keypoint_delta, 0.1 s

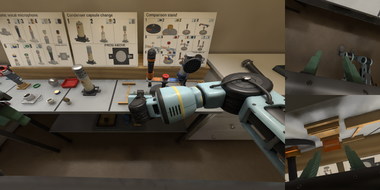R -11 407 367, -1 50 87, -100 -2 0, 59. L -370 251 123, -1 100 0, 100 1 3, 52. Base. Head 1 49. Camera 462, 0 75 66, 100 0 0

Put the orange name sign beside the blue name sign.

R500501501500500500500500500 L500500500 B500500500 E501500
